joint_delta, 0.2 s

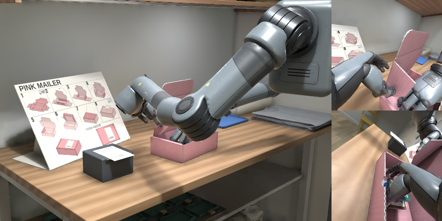R joints 18 48 -58 117 34 -44 7, 440 -45 816, 3 4 -100, 53 85 5, 96, tips 17 -14 120, 29 106 123, 6 106 124, -18 107 121. L joints 27 37 -35 96 91 -46 -2, 554 8 931, -29 -66 -69, -80 57 -21, 57, tips 16 -8 123, 27 -81 125, 6 -81 125, -16 -81 121. Torso joints 716. Base. Camera -159 1202 1292, 48 -85 -23, -87 -49 1

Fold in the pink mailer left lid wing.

R505496494486509494497500t500497499i500500501m500503501r500500500 L479509470548391583629499t503500500i500500500r500500500 T499 B500500500
